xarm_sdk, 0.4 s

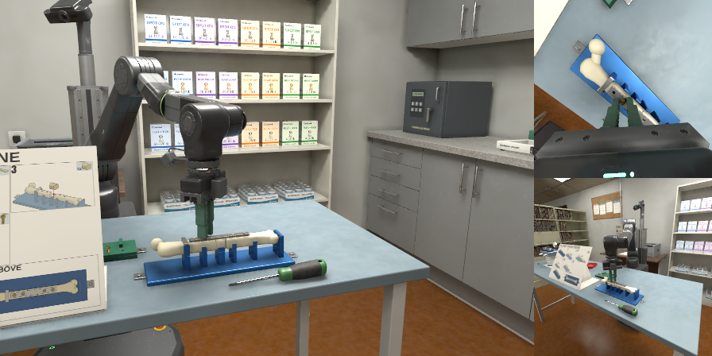R 708 229 934, 0 0 -100, -75 66 0, 13. Base. Camera 1522 51 1227, -91 35 -21, 36 93 1
arm.set_servo_cartesian([707.6, 228.8, 934.2, 179.9, -0.1, -131.2])
arm.set_gripper_position(97)
base.move(0.0, 0.0, 0.0)

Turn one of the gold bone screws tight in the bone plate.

arm.set_servo_cartesian([707.7, 229.1, 934.2, 179.7, -0.2, -82.9])
base.move(0.0, 0.1, 0.0)
